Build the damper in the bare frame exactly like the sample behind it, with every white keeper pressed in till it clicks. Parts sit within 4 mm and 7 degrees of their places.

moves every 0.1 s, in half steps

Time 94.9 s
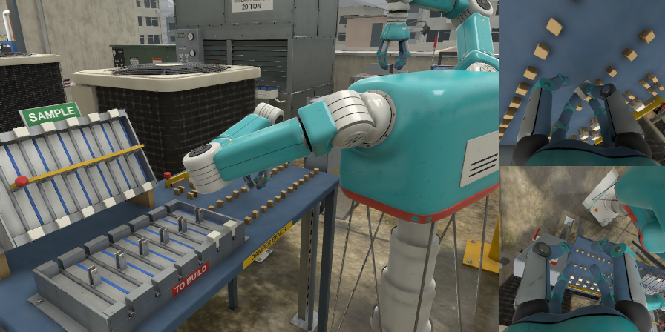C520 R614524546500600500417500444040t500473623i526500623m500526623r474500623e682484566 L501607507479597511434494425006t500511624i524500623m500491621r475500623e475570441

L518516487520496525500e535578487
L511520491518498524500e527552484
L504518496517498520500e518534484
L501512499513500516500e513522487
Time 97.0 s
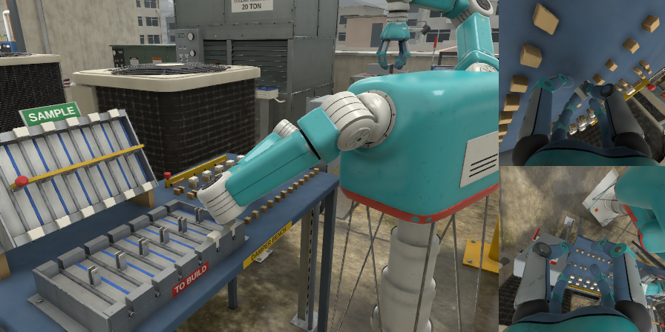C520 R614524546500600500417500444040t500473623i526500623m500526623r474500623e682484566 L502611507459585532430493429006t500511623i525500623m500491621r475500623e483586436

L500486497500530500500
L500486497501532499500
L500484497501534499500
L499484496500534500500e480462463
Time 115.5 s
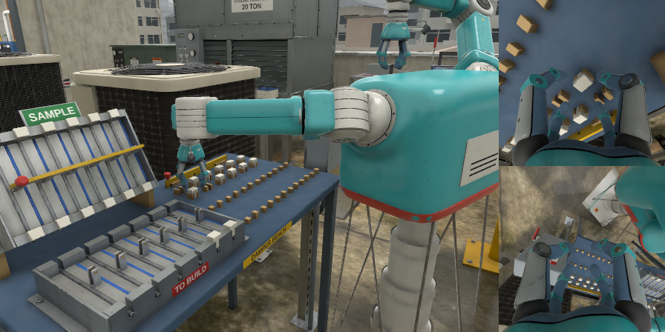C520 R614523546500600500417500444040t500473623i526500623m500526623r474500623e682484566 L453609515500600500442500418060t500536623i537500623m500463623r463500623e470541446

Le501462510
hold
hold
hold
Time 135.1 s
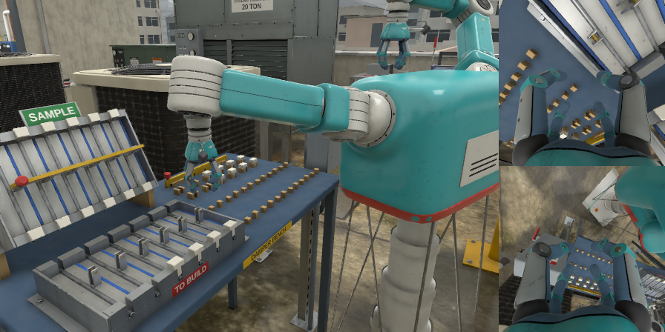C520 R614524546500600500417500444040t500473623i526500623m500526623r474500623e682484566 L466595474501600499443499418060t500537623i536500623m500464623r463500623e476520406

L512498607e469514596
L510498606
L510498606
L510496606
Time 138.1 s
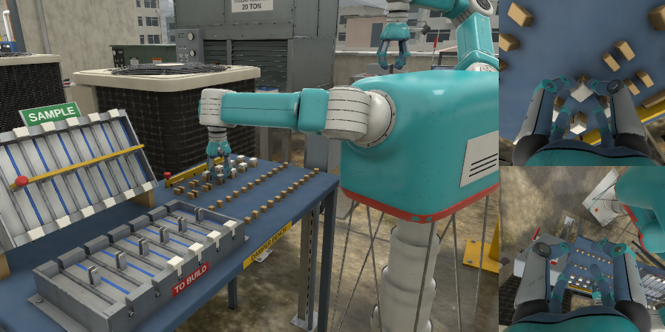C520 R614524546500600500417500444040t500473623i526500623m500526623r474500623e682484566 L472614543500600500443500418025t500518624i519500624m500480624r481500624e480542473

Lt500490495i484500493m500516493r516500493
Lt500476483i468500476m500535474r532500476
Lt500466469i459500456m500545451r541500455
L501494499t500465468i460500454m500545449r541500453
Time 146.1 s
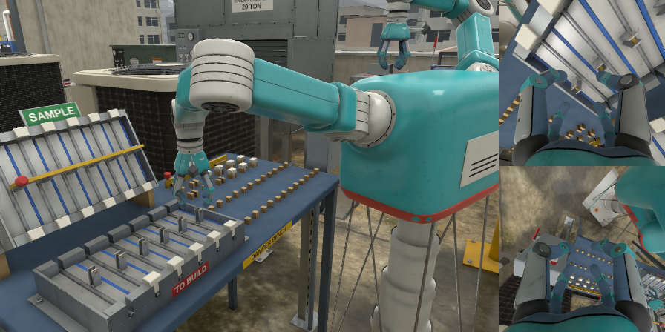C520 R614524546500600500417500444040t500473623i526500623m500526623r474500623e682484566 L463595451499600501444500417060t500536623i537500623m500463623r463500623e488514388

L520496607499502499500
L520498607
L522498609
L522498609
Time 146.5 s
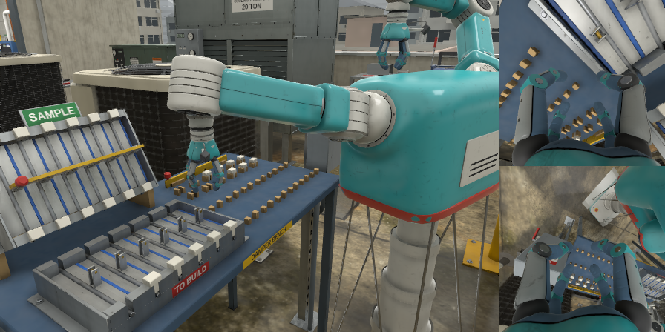C520 R614524546500600500417500444040t500473623i526500623m500526623r474500623e682484566 L468595478500600500443500418060t500536623i537500623m500463623r463500623e476520406

L522498606e469516599
L520496607
L520496607
L522498609
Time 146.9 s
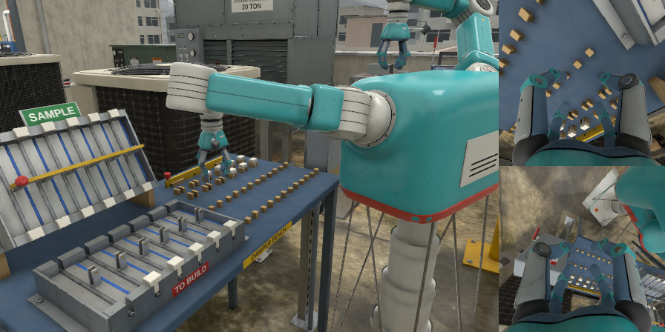C520 R614524546500600500417500444040t500473623i526500623m500526623r474500623e682484566 L472595502500600500443500418060t500536623i537500623m500463623r463500623e470524429

L523496607
L522496606
L520498607
L522496609
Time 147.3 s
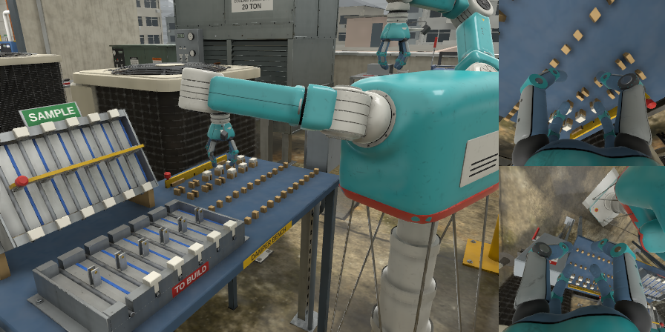C520 R614524546500600500417500444040t500473623i526500623m500526623r474500623e682484566 L476595524500600500443500418060t500536623i537500623m500463623r463500623e472528452

L522496609
L520498607501500499500
L520504605
L520516599
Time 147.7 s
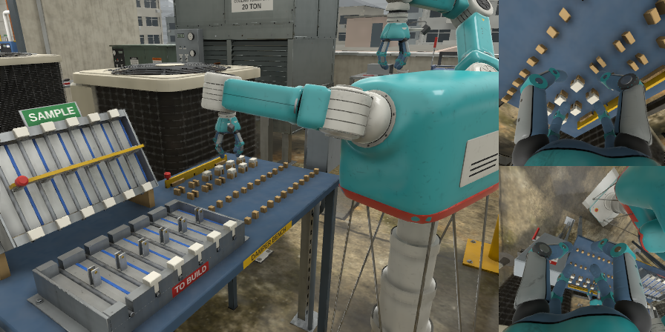C520 R614524546500600500417500444040t500473623i526500623m500526623r474500623e682484566 L481595547501600500443500418060t500536623i537500623m500463623r463500623e482532476

L514546571
L506574537
L500572511
L499550501
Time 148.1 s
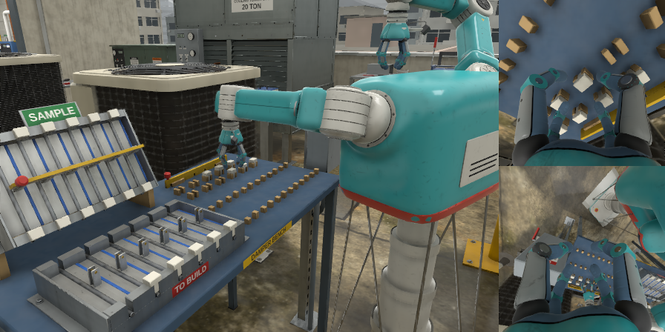C520 R614524546500600500417500444040t500473623i526500623m500526623r474500623e682484566 L483610558501600500443500418060t500536623i537500623m500463623r463500623e491541487

L501524499
hold
hold
hold
hold
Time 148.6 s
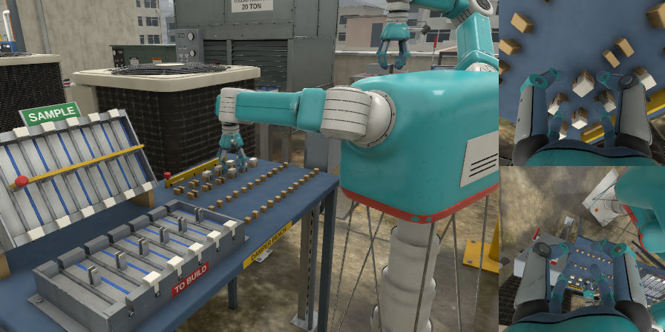C520 R614524546500600500417500444040t500473623i526500623m500526623r474500623e682484566 L483612558501600500443500418060t500536623i537500623m500463623r463500623e491543487

hold
L500496497
hold
hold
L501496499
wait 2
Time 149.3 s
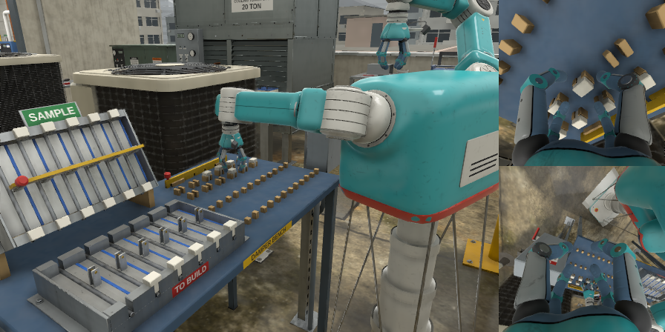C520 R614524546500600500417500444040t500473623i526500623m500526623r474500623e682484566 L483612558501600500443500418060t500536623i537500623m500463623r463500623e491543487

L499506496t500491500i491500500m500508500r508500500
L497514494t500488500i488500500m500512500r512500500
L499510496t500487500i488500500m500512500r512500500
Lt500487500i487500500m500512500r512500500
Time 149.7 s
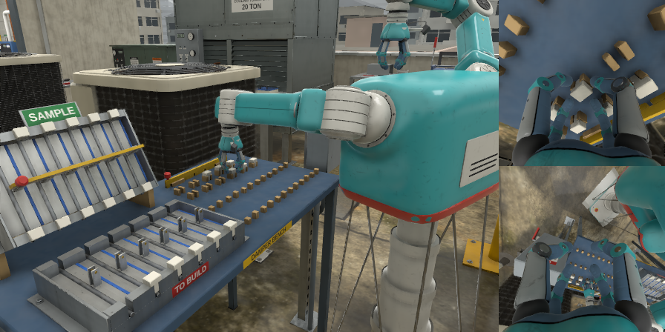C520 R614524546500600500417500444040t500473623i526500623m500526623r474500623e682484566 L482614557501600500443500418036t500524623i526500623m500474623r474500623e490544487

Lt500487500i487500500m500512500r512500500
Lt500494500i489500500m500512500r512500500
Lt500499500m500501500r505500500
Lt500498498i497500499m500503498r503500499
Lt500481490i478500487m500525486r521500488
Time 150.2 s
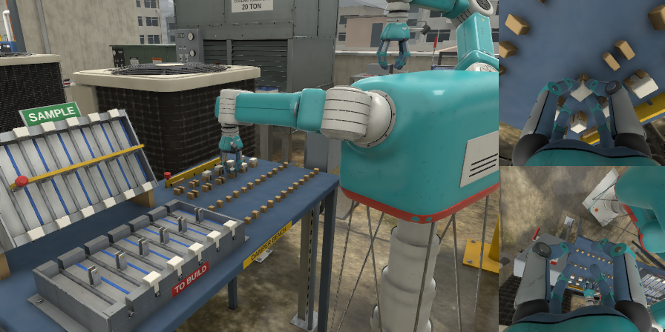C520 R614524546500600500417500444040t500473623i526500623m500526623r474500623e682484566 L482614557501600500443500418025t500517624i516500624m500479624r483500624e491544487

L501494499t500469479i463500469m500541469r536500470
L501472499t500462467i456500449m500548449r544500451
L500444497t500463466
L499418490t500463467r543500453
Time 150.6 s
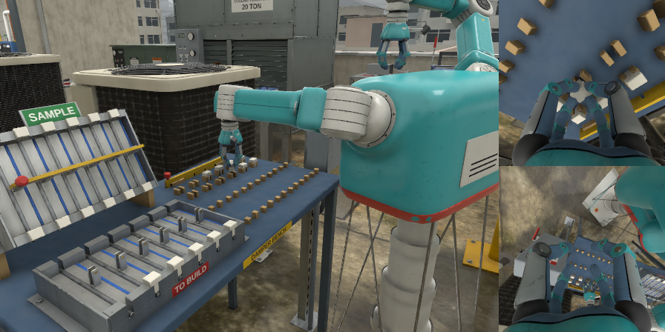C520 R614524546500600500417500444040t500473623i526500623m500526623r474500623e682484566 L482606557501600500443500418021t500515623i513500622m500481623r485500622e490541486

L497404480t500463467i457500450m500548448r543500452
L490418448m500548447r543500451
L483446415
L477474395
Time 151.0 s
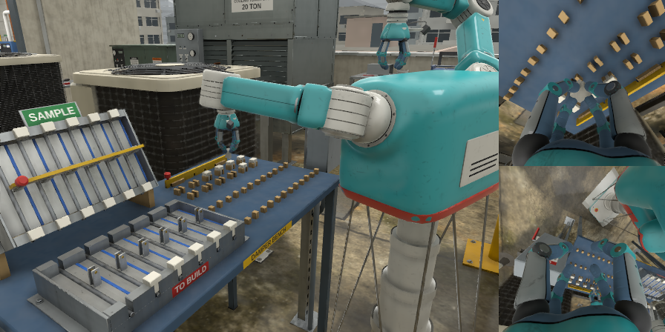C520 R614524546500600500417500444040t500473623i526500623m500526623r474500623e682484566 L479592544500600501443501418021t500515623i513500622m500481623r485500622e481531474

L477492390e451474398
L477498390e461476397
L478496391e470484397
L477498390
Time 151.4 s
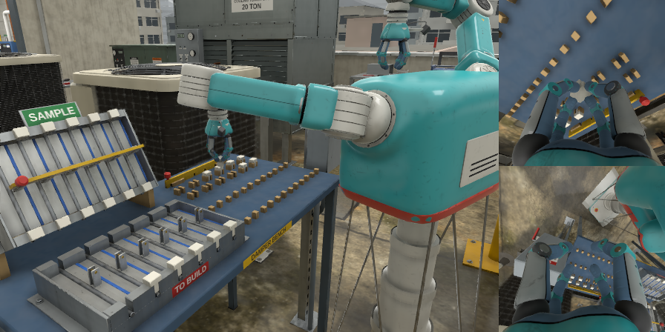C520 R614524546500600500417500444040t500473623i526500623m500526623r474500623e682484566 L474591520500600501443501418021t500515623i513500622m500481623r485500622e472526451

L477498390
L477498390
L476498391
L476498391
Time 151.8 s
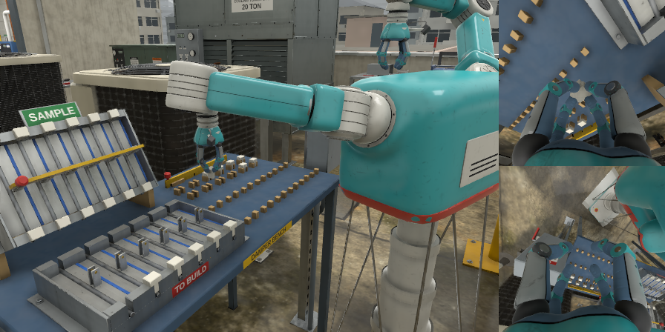C520 R614524546500600500417500444040t500473623i526500623m500526623r474500623e682484566 L469592496501600500443501418021t500515623i513500622m500481623r485500622e470523427

L477498390
L477498390
L476496391499500501500
L476498391
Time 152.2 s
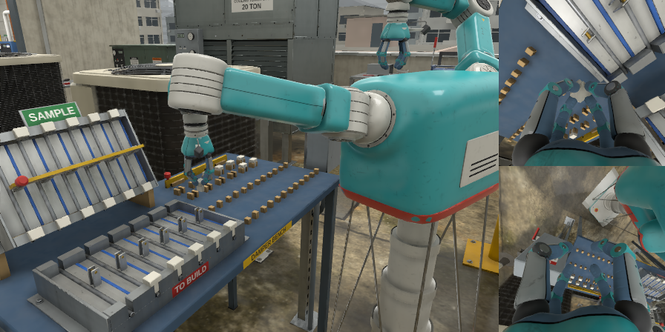C520 R614524546500600500417500444040t500473623i526500623m500526623r474500623e682484566 L463591471500600500443500418021t500515623i513500622m500481623r485500622e476519405

L476498391
L476498391
L478498391
L477498390
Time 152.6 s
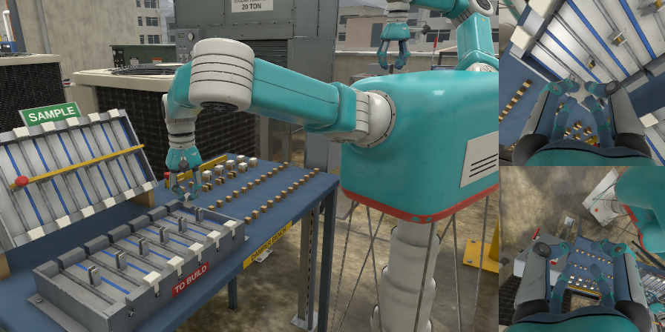C520 R614524546500600500417500444040t500473623i526500623m500526623r474500623e682484566 L458592447500600500443500418021t500515623i513500622m500481623r485500622e488514388

L476498391
L476498391e552488450
L476498391
L476498391
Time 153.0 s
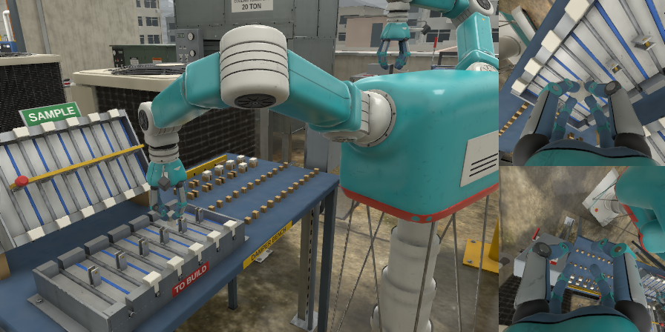C520 R614524546500600500417500444040t500473623i526500623m500526623r474500623e682484566 L453592423500600500443500418021t500515623i513500622m500481623r485500622e499511377

L476498391
L476498391
L476498391e531500480
L476498391e524506482
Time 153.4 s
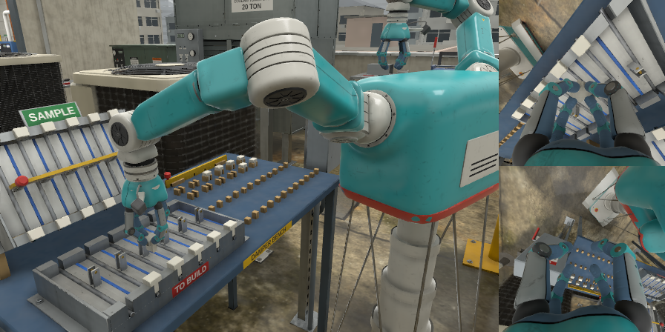C520 R614524546500600500417500444040t500473623i526500623m500526623r474500623e682484566 L448592399501600500443500418021t500515623i513500622m500481623r485500622e508509372

L476498391
L477502395
L478508405
L486522438
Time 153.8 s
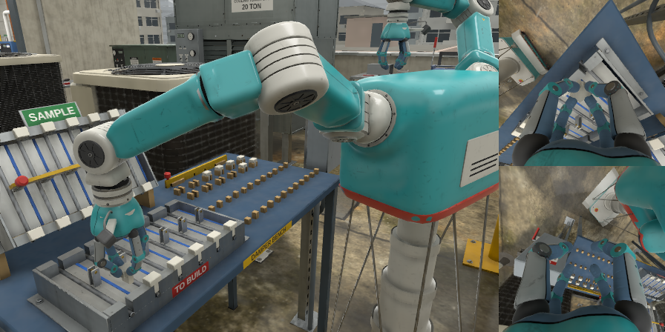C520 R614524546500600500417500444040t500473623i526500623m500526623r474500623e682484566 L443593378501600500443500418021t500515623i513500622m500481623r485500622e509511370

L494532472
L497520492
L499504499
hold
hold
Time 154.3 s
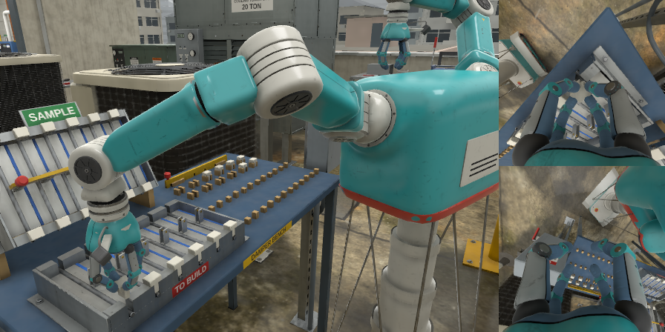C520 R614524546500600500417500444040t500473623i526500623m500526623r474500623e682484566 L443597376501600500443500418021t500515623i513500622m500481623r485500622e507512371

hold
hold
L501500501
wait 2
L500498500
L500498500501500501500
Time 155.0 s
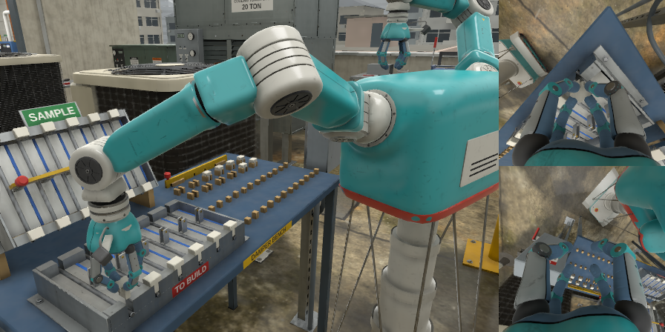C520 R614524546500600500417500444040t500473623i526500623m500526623r474500623e682484566 L443597376501600500443500418021t500515623i513500622m500481623r485500622e507512371

hold
L500504497
L501510496e500508497
L503514497
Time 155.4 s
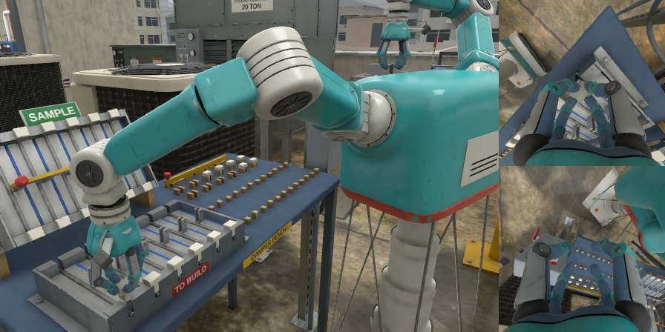C520 R614524546500600500417500444040t500473623i526500623m500526623r474500623e682484566 L443598376500600500443500418021t500515623i513500622m500481623r485500622e507513370

L501516499
L500522500
L500526500
L500528500
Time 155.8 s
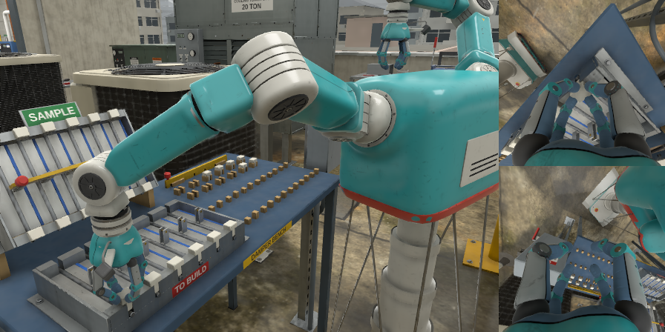C520 R614524546500600500417500444040t500473623i526500623m500526623r474500623e682484566 L443604376500600500443500418021t500515623i513500622m500481623r485500622e505514371

L500526500
L500526500
L500524500499500499500t500463466i457500450m500547449
L500510500
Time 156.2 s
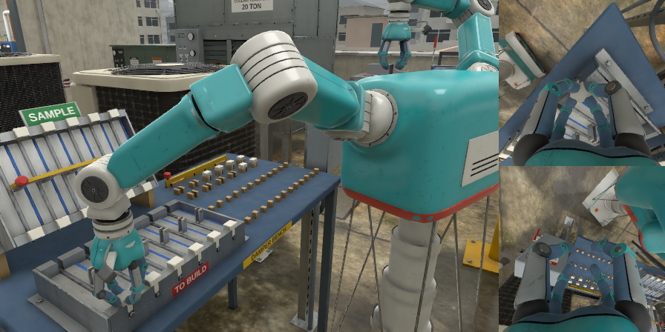C520 R615524546499600500417499444040t500473623i526500623m500526623r474500623e682484566 L443604376499600500443500418020t500515622i513500621m500481622r485500621e505514372

L500496500
L500494500
hold
hold
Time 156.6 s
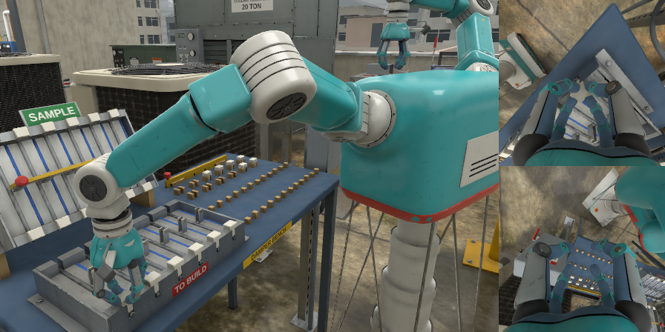C520 R614524546500600500417500444040t500473623i526500623m500526623r474500623e682484566 L443604376500600500443500418020t500515622i513500622m500481622r485500622e505513372

hold
L500496500t500469477i462500465m500542465r538500466
L500498500t500488494i484500491m500518492r516500492
Lt500501500i500500501m500500501r499500500
L500494500t500502500i501500500m500499500r498500500
L499474499t500503499i502500499m500498499r498500499e511502491
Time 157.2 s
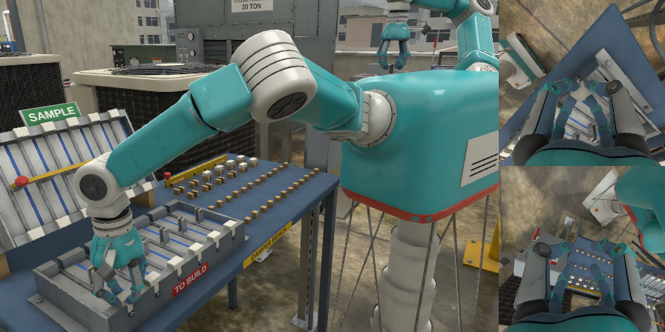C520 R614524546500600500417500444040t500473623i526500623m500526623r474500623e682484566 L443603376500600500443500418026t500518623i516500623m500479624r483500623e505513371

L500450503t500503499i503500499m500497499r497500499
L504434521t500512500i514500500m500489499r488500500
L510434544500498500500t500517501i520500501m500484500r482500501
L512456573m500488500r484500501
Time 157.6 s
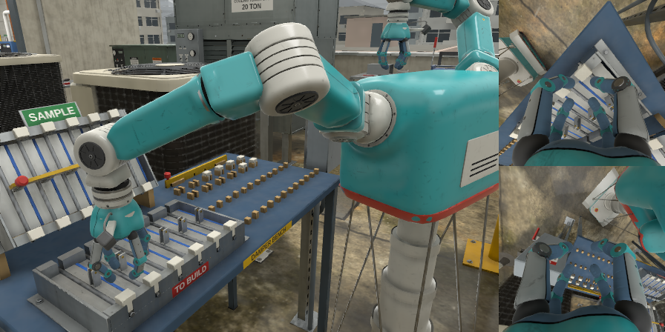C520 R614524546500600500417500444040t500473623i526500623m500526623r474500623e682484566 L444591381499600500443499418045t500529623i526500623m500471623r474500622e510510370

L513484595501496499500t500508500m500493500
L513498606e479500513
L515498607500496500500i502500500e475504514
L516498606500496500500e469504520
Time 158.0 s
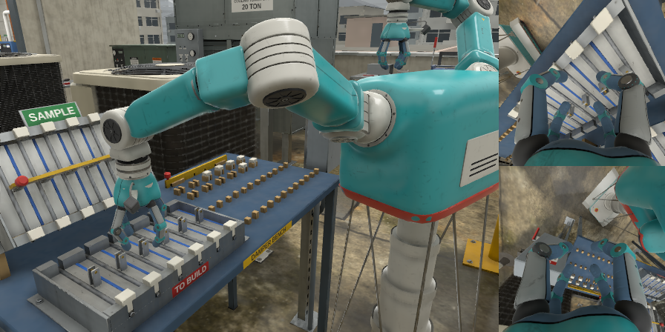C520 R614524546500600500417500444040t500473623i526500623m500526623r474500623e682484566 L446589403500600500446500416059t500536623i536500623m500464623r464500623e507509372

L517498605501496499500e463506526
L516498606501496499500e459510527
L516498606500496500500
L516498606500496500500
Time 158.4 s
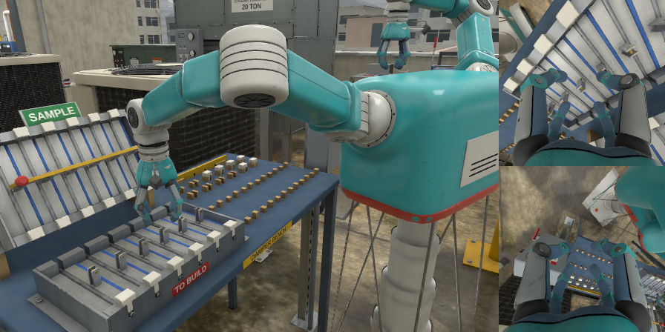C520 R614523546500600500417500444040t500473623i526500623m500526623r474500623e682484566 L450589426500600500448500415060t500536623i536500623m500464623r464500623e498511378

L515498605500496500500
L515498605501496499500
L516498606501496499500
L516498606500496500500
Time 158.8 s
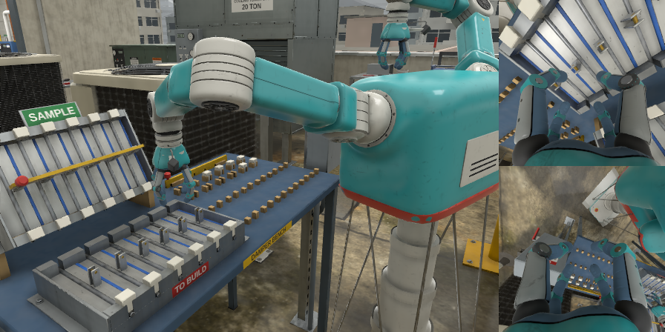C520 R614524546500600500417500444040t500473623i526500623m500526623r474500623e682484566 L453590450500600500451500413060t500536623i536500623m500464623r464500623e486515389

L515496605500496500500
L515496605500496500500
L515498605500496500500
L516498606500496500500e465514584
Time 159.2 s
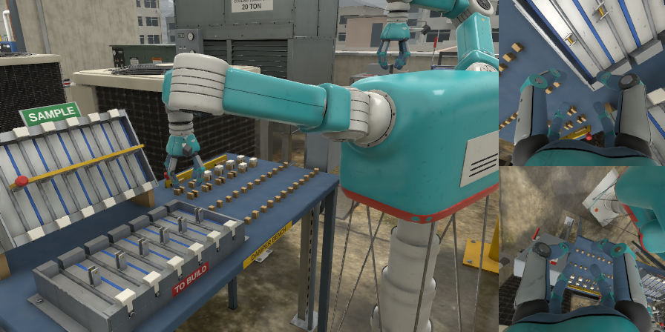C520 R614524546500600500417500444040t500473623i526500623m500526623r474500623e682484566 L456590473500600499453499412060t500536623i536500623m500464623r464500623e476520406

L516496606503496500500e471514589
L515496605501496501500e476518592
L515498602500496500500e483516593
L516498600
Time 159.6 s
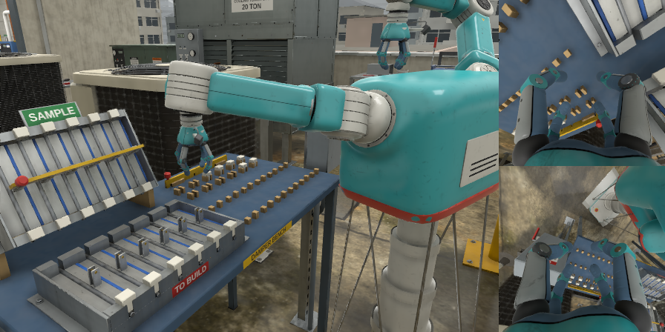C520 R614524546500600500417500444040t500473623i526500623m500526623r474500623e682484566 L459590497500600500456500410060t500536623i536500623m500464623r464500623e470523426

L515498593
L512498571
L507500547
L503500523
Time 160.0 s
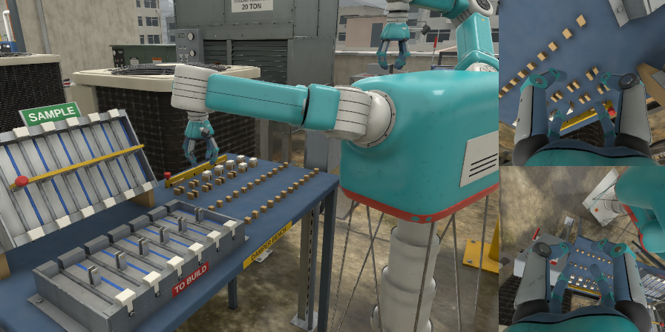C520 R614524546500600500417500444040t500473623i526500623m500526623r474500623e682484566 L461590513500600499456500410060t500536623i536500623m500464623r464500623e470526442

hold
hold
hold
hold
L501498499500498500500
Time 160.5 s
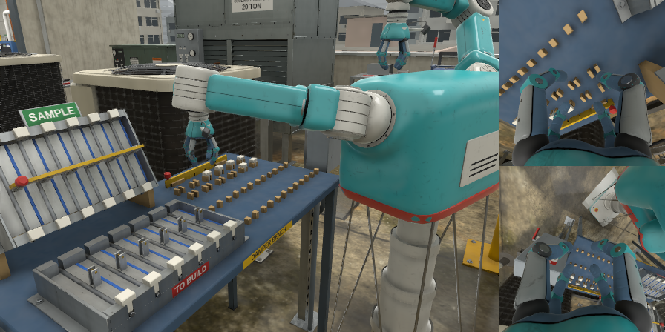C520 R614524546500600500417500444040t500473623i526500623m500526623r474500623e682484566 L461590514500600500456500410060t500536623i536500623m500464623r464500623e470526443

L501496496
hold
hold
hold
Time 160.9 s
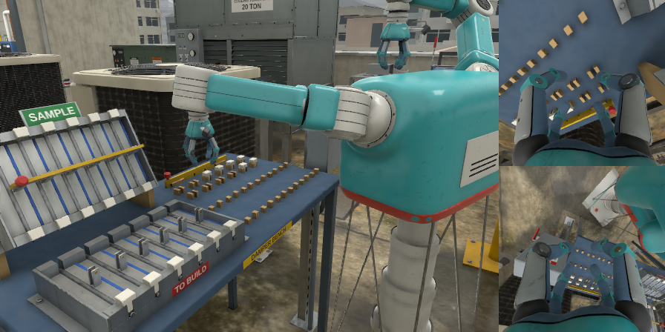C520 R614524546500600500417500444040t500473623i526500623m500526623r474500623e682484566 L461590514500600500457500410060t500536623i536500623m500464623r464500623e470526442

B504500495
B514500481
L500500503 B527499462
L500502508 B535498448
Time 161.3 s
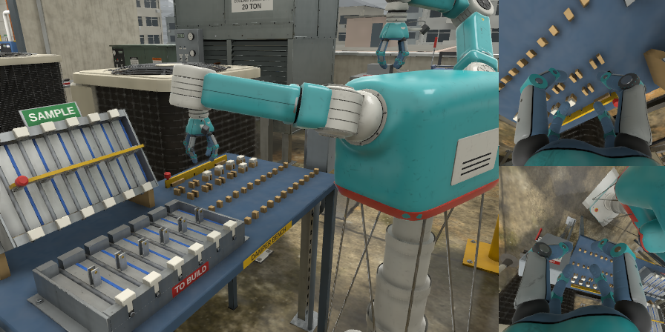C520 R615523550500600500415500448040t500473623i526500623m500526623r474500623e683484568 L460590525500600500453500412060t500536623i536500623m500464623r464500623e466526454

R501500507 L500500508500502500500 B535498445
B528498457
B516496484
R501496493 L500494489500498500500
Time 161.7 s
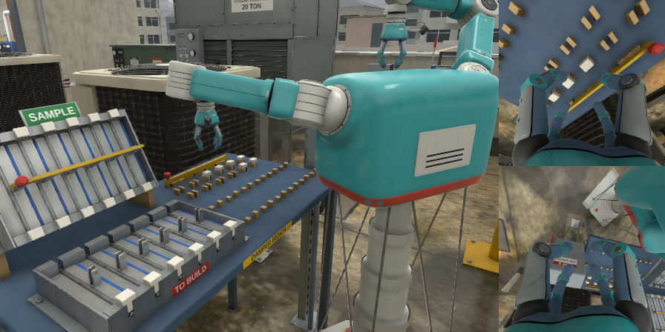C520 R618524560500600500409500459040t500473623i526500623m500526623r474500623e689484567 L462591555500600500441500419060t500536623i536500623m500464623r464500623e459526482

hold
hold
hold
L500500503
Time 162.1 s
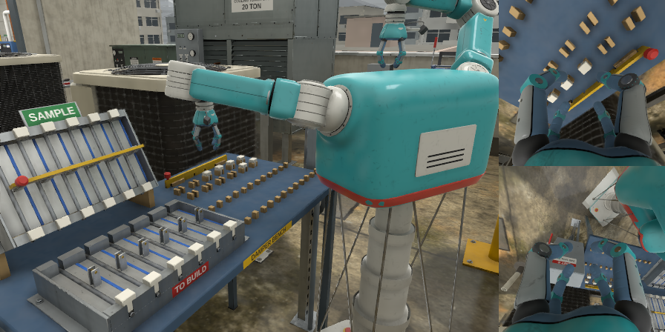C520 R618524560500600500409500458040t500473623i526500623m500526623r474500623e688484568 L461590553500600500443500418060t500536623i536500623m500464623r464500623e459526481

hold
R501496493
hold
hold
